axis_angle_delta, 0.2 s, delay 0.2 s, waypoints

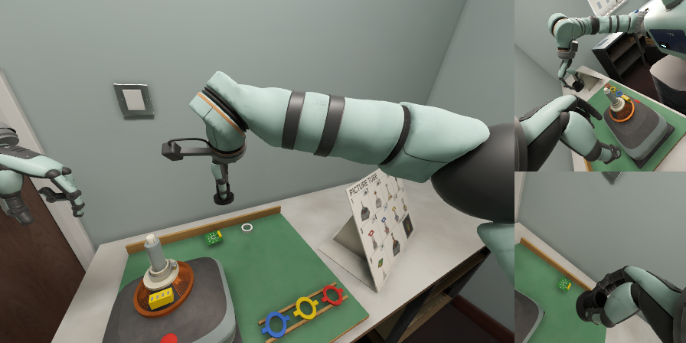R 583 61 1067, 0 0 -100, 98 18 0, 22, tips 13 22 104, 20 56 105, 5 57 105. L 480 313 1086, -17 -5 -98, -26 97 0, 33, tips 13 -8 104, 12 -71 105, 5 -37 62. Base. Head -2 7. Camera 248 -1 1264, 91 -4 -41, -4 -100 1

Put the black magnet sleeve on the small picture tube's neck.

right position: -6.8 6.2 3.0; rotation: 0.53 0.30 0.79 0.4; gripper: 0.7; thumb: 0.1 1.7 -0.5; index: -0.1 -0.8 -0.2; middle: 0.0 -0.8 -0.3
left position: -0.1 -0.1 0.0; rotation: -0.29 0.38 -0.88 0.3; gripper: 3.4; thumb: 0.0 0.1 0.0; index: 0.0 0.0 0.0; middle: 0.0 0.0 0.0
base: 0.0 0.0 0.0
head: 0.0 0.1
